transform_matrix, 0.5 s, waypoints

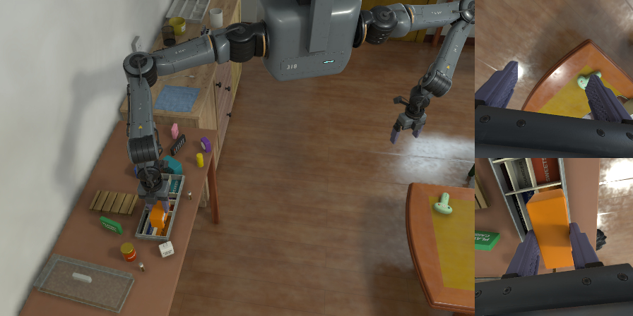R 377 -597 799, 0 0 -100, 31 95 0, 42. L 188 399 746, 0 0 -100, -14 99 0, 94. Base. Camera 1256 -470 1974, -66 11 -74, 19 98 -2
right matrix: -0.951 0.310 -0.001 0.377 0.310 0.951 0.000 -0.597 0.001 0.000 -1.000 0.799; gripper: 0.042
left matrix: -0.990 -0.143 0.001 0.188 -0.143 0.990 -0.001 0.399 0.000 -0.001 -1.000 0.746; gripper: 0.094
base: 0.000 0.000 0.000

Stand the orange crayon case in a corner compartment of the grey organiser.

right matrix: -0.952 0.305 -0.002 0.379 0.305 0.952 0.001 -0.598 0.002 0.000 -1.000 0.786; gripper: 0.038
left matrix: -0.990 -0.143 0.000 0.187 -0.143 0.990 -0.002 0.399 0.001 -0.002 -1.000 0.746
